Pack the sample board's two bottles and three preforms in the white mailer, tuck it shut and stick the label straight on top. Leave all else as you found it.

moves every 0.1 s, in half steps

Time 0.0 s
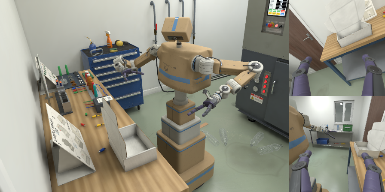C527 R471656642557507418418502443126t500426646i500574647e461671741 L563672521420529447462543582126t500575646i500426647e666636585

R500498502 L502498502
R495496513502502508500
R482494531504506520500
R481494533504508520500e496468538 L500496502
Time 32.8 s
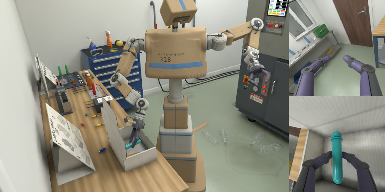C527 R470701495470576442461545580017t500483646i500517647e450638581 L654635535487529405413543526032t500525646i500476647e682579641

R498540498t500507497i500490496
R503528493t500508497i500488496
R509514484
R513506477t500505498i500492497
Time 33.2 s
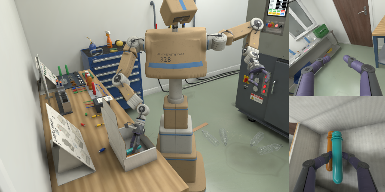C527 R470708493470576442460545580016t500484646i500516646e454638579 L655635535487529405413543525032t500525646i500476647e682579641

R513500477t500503499i500495499
R510500479t500502499i500496499
R506498489t500501500i500499500
R502498498t500499500i500501500
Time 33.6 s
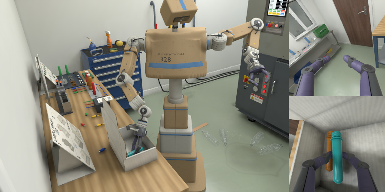C527 R472708488470575442460546580017t500483645i500517647e459637576 L655635535487529405413543525032t500525646i500476647e682579641

Rt500497500i500503499
Rt500495500i500504499
R498498502t500493500i500506499
Rt500493500i500504500
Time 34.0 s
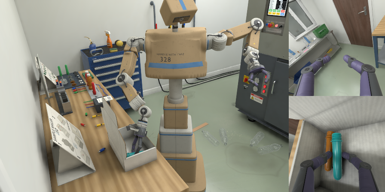C527 R473708488470576442460546580024t500480646i500520646e460637576 L654635535487529405413543526032t500525646i500476647e682579641

Rt500496500
Rt500499501
hold
Rt500501500
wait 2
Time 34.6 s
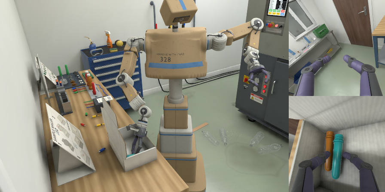C527 R473708488470576442460546580032t500475646i500523646e460637576 L655635535487529405413543525032t500525646i500476647e682579641

R499484506
R503466514
R507444523500502500500
R507430531500504498500
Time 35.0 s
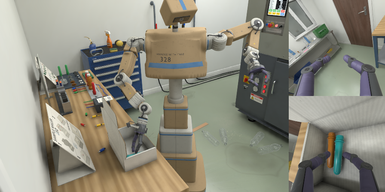C527 R474702490470575442461546580032t500475646i500523646e456637577 L655635535487529405413543526032t500525646i500476647e682579641

R499426541494514493500
R484432551491526488500t500497500i500504500
R465444565486540481500
R451458576482550475500
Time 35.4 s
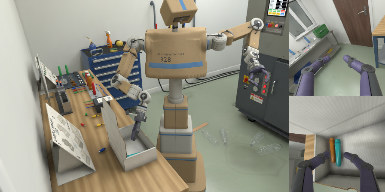C527 R471688500467575442478554582036t500473646i500526646e449642585 L655635535487529405413543526032t500525646i500476647e682579641

R443468584481558471500
R438472589481560469500
R434474592483560467500e482542586
R432478593483560467500e487538589
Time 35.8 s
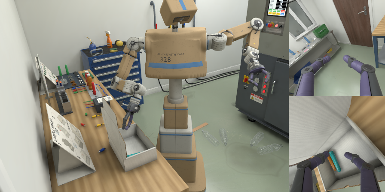C527 R459682517461575447523564573038t500472646i500527646e445652602 L655635535487529405413543526032t500525646i500476647e682579641

R430486593484558467500e493532588
R428494594487556468500
R424502594487556468500
R424510592489556470500
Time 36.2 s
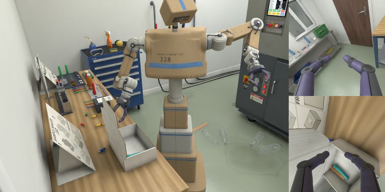C527 R445681536460580455563560550038t500472646i500527646e445659621 L655635535487529405413543526032t500525646i500476647e682579641

R422514591490558472500
R421518587491556475500
R420520583489556480500
R420520581490556484500
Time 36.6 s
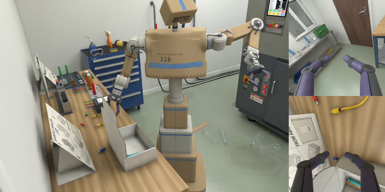C527 R429684554460584464586548516038t500472646i500527646e450662637 L655635535487529405413543526032t500525646i500476647e682579641

R418520584487556487500
R418520585483554489500
R421518589480554492500
R426516592479554496500
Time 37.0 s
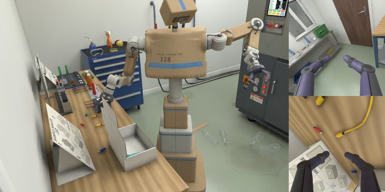C527 R415688569456585470590540482038t500472646i500527646e457662649 L654635535487529405413543526032t500525646i500476647e682579641

R430514593476552503500
R433510595474552510500
R446504581478544513500
R463500565482534512500
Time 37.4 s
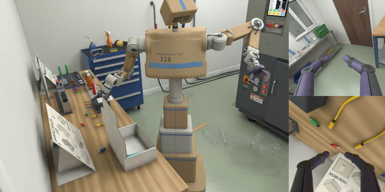C527 R400690589442577474573536442038t500472646i500527646e450651669 L655635536487529405413543525032t500525646i500476647e682579641

R473502553484528510500e335360522
R478502548486524509500e360388459
R479498546488524509500e409446432
R482494539490520510500e502526473
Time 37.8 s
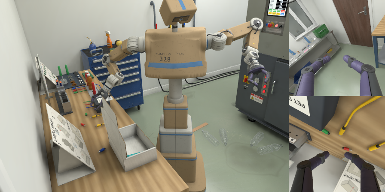C527 R395691599433571477560533427039t500472646i500527646e422629666 L654635536487529405413543525032t500525646i500476647e682579641

R482494541492520510500e586582526
R484494547494520510500e609580542
R484494547494520510500e585552531
R485494552488526513500e577538524
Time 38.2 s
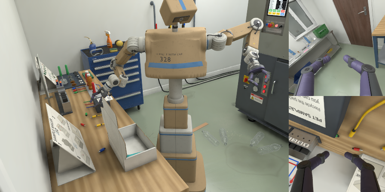C527 R393689608426565483548532418039t500472646i500527646e438641672 L655635536487529405413543525032t500525646i500476647e682579641

R482494576483536518500e599538531
R483492600482546520500e618534535
R488490611482546520500e617522530
R492492612483546516500e609514523
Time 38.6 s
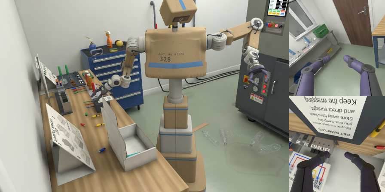C527 R389687627416554498518525405039t500472646i500527646e458647679 L654635536487529405413543525032t500525646i500476647e682579641

R494498614484544512500e602508517
R496500613486544509500e594504508
R496502613485542507500e571496507
R496504613484542503500
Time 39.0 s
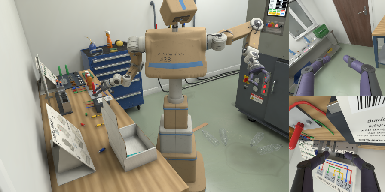C527 R388687648415550517490516402039t500472646i500527646e477647682 L655635536487529405413543525032t500525646i500476647e682579641

R495506610486542501500
R496504611486542501500
R497504607488542503500
R496502595490538502500
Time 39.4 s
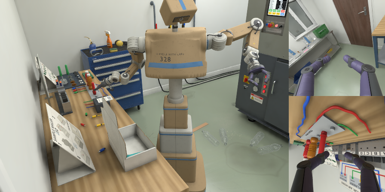C527 R388688672422551536461505408039t500472646i500527646e479643687 L655635536487529405413543525032t500525646i500476647e682579641

R496500575492530502500
R496500548494520499500e507496503
R499500523
R499500506500504500500
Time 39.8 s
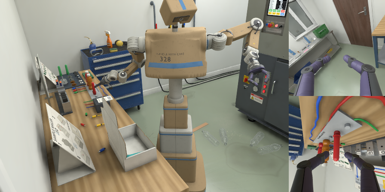C527 R388689686429553547445500417039t500472646i500527646e480641688 L655635536487529405413543525032t500525646i500476647e682579641

hold
R497498497
hold
R492502502
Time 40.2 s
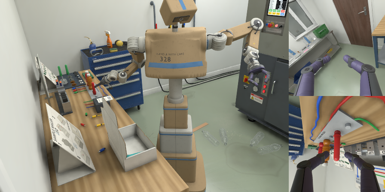C527 R388689686430553548444500417039t500472646i500527646e480642687 L655635536487529405413543525032t500525646i500476647e682579641

R482510510e503504497
R470520521e503508493
R461528527e493506495
R457528530
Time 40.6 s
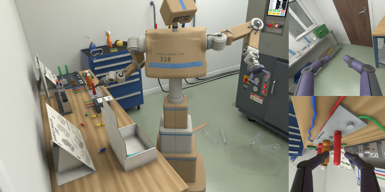C527 R382692690430552548444500417039t500472646i500527646e479643686 L655635536487529405413543525032t500525646i500476647e682579641

R460526525
R469520519t500505500i500496500
R478514513
R488508509i500496500
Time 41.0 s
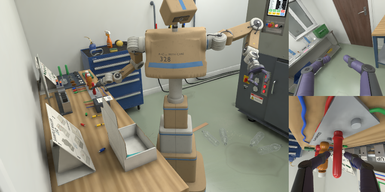C527 R376697695430553548444500417032t500476646i500525646e475643686 L654635536487529405413543525032t500525646i500476647e682579641

R493502504t500505500i500496500
Ri500496500
Rt500504500i500496500
Rt500504500i500496500
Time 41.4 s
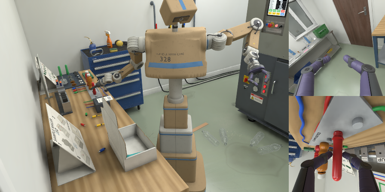C527 R375698695430553548444500417023t500481646i500521646e475644686 L655635536487529405413543525032t500525646i500476647e682579641

Rt500504500i500496500
R500500498t500501500i500500501
R499500494t500503499i500495499
Rt500506497i500490496
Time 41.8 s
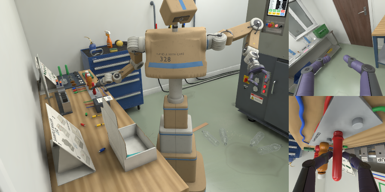C527 R375698695430553548444500417021t500483646i500520647e475644686 L655635536487529405413543525032t500525646i500476647e682579641

Rt500508497i500486495
Ri500488495
Rt500508497i500488496
hold
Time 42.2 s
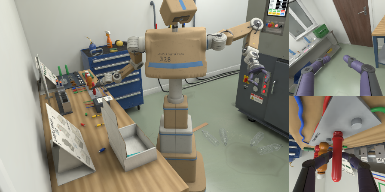C527 R375698695430553548444500417018t500483645i500517646e474644686 L654635536487529405413543525032t500525646i500476647e682579641

Re492488510
Re484478520
R498496498e482474522
R498486498e495484513
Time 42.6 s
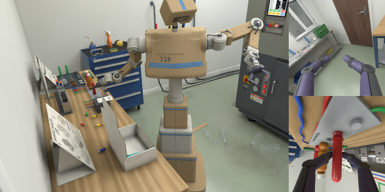C527 R375698695430553548444500417017t500484645i500517646e472640689 L655635536487529405413543525032t500525646i500476647e682579641

R501474494498500500500e510494506
R504464481491500506500e528506496
R508460463483502516500e538516486
R516462435473502526500e546526476
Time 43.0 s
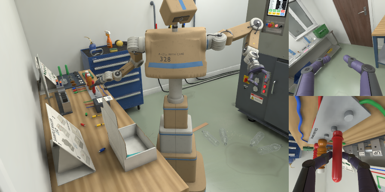C527 R376692691427552545444492418017t500484645i500517646e476641688 L654635536487529405413543525032t500525646i500476647e682579641

R522470413462502533500
R527474398453500537500
R527476392447500538500
R531478389442500535500e546520467
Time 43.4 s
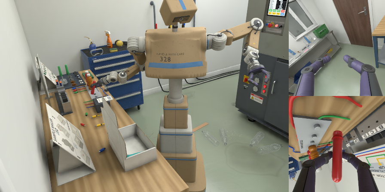C527 R381686671416545530450454427017t500484645i500517646e487647681 L655635536487529405413543525032t500525646i500476647e682579641

R531480389439500532500e537514473
R531482391438498526500e525506484
R530484393437498522500e511502494
R533488390434496517500e502502498
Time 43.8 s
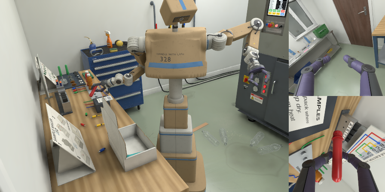C527 R388682648408537511462419456017t500484645i500517646e492649677 L655635536487529405413543525032t500525646i500476647e682579641

R533492390435496510500e495504497
R538498391433496504500e497510488
R540502391434496500500e493512487
R541508397437496493500e498516480
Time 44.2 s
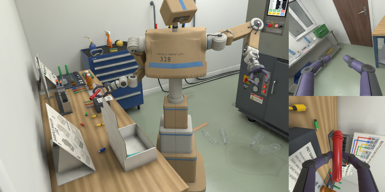C527 R396681625406534493466406498016t500484645i500517646e492651675 L655635536487529405413543525032t500525646i500476647e682579641

R543514396438498487500e491516477
R547520398440498478500e490518474
R548522401445498475500e497518470
R552524403446500469500e507518466
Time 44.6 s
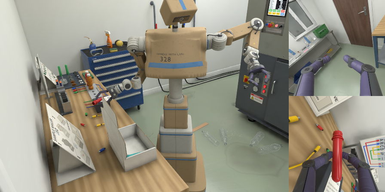C527 R406685604411539477455418536016t500484645i500517646e491655669 L655635536487529405413543525032t500525646i500476647e682579641

R553522404449500464500e493518469
R555520404450498460500e484518473
R556516408454498459500e486516472
R558508408455498455500
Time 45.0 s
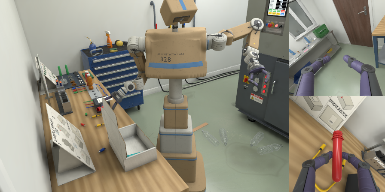C527 R419689583423550461437451560016t500484645i500517646e490659662 L655635536487529405413543525032t500525646i500476647e682579641

R561502407457498452500
R562496409463496451500
R564490410465496450500
R564484410468496450500
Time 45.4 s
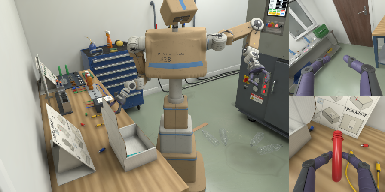C527 R433689564443560444426493567016t500484645i500517646e489662654 L655635536487529405413543525032t500525646i500476647e682579641

R562478411473498451500
R559474407477500452500
R558472408480502457500
R554472402483504461500e501508410
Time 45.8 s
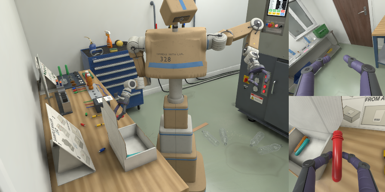C527 R446685544464565433430529565016t500484645i500517646e490665640 L655635536487529405413543525032t500525646i500476647e682579641

R552476403488504464500e485504405
R550484399493506467500e484498397
R550492399498510472500e485488395
R549500397501512477500e483480393
